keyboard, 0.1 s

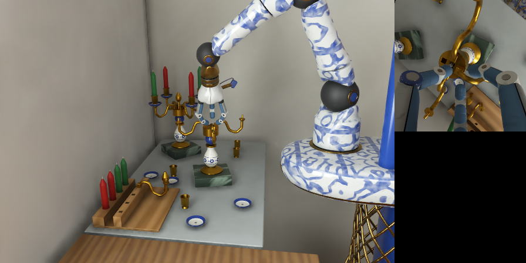R 42 350 1229, 5 93 37, -5 37 -93, 30, tips 0 -23 146, 20 11 146, -20 12 146. Base. Camera 1395, -1 30 95, 100 3 0

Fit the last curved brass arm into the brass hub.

> a9 r8 s5 q2 x1
